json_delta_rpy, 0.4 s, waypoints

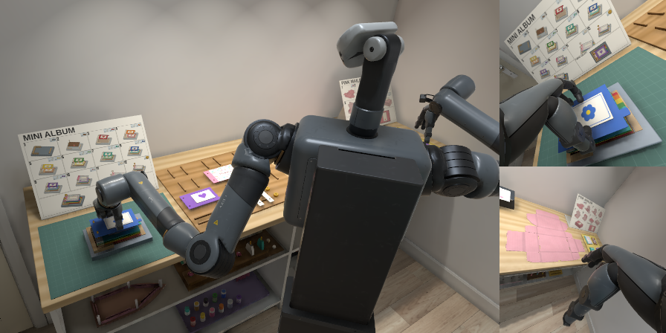R 538 -282 338, 0 0 -100, 100 0 0, 96, tips 17 -13 122, 29 106 123, 6 107 125, -18 107 121. L 67 677 73, 1 -3 -100, -60 -80 1, 31, tips 17 -14 110, 27 -78 110, 6 -45 64, -14 -43 57. Base. Camera -700 115 847, 84 15 -52, 21 -97 7

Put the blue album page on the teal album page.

{"right": {"position": {"x": 0.5, "y": 0.1, "z": -0.4}, "rotation": {"roll": -0.1, "pitch": 0.0, "yaw": 0.0}}, "left": {"position": {"x": -0.4, "y": 0.6, "z": -18.6}, "rotation": {"roll": 0.7, "pitch": 0.0, "yaw": 0.0}, "grip": 0.16, "thumb": {"thumb_x": 1.0, "thumb_y": -5.5, "thumb_z": -0.6}, "index": {"index_x": 0.0, "index_y": 5.4, "index_z": -1.3}, "middle": {"middle_x": 0.0, "middle_y": 0.7, "middle_z": 0.4}, "ring": {"ring_x": 0.2, "ring_y": 0.2, "ring_z": 0.6}}}
